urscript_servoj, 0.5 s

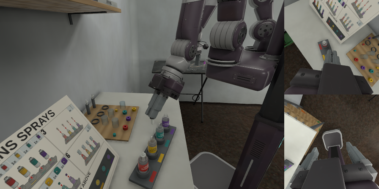R joints -29 17 29 109 0 25 29, 349 -28 1019, 0 0 -100, 0 -100 0, 94. L joints 89 10 40 120 0 -25 0, 70 572 1024, 1 58 -82, 100 -2 0, 6. Torso joints 812. Base. Camera -230 824 1284, 73 -53 -44, -60 -80 -3
servoj([-0.5047, 0.2907, 0.5078, 1.9053, -0.0003, 0.4390, 0.5051]) # right
rq_move(0) # right
servoj([1.5473, 0.1697, 0.7016, 2.0940, -0.0023, -0.4416, 0.0018]) # left
rq_move(237) # left
set_torso([0.812])
set_base([0.000, 0.000, 0.0000])

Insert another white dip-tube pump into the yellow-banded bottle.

servoj([-0.5060, 0.2719, 0.5425, 1.8818, -0.0011, 0.4469, 0.5070]) # right
servoj([1.5524, 0.3735, 0.7042, 2.0506, -0.0050, -0.6040, -0.0002]) # left
rq_move(244) # left
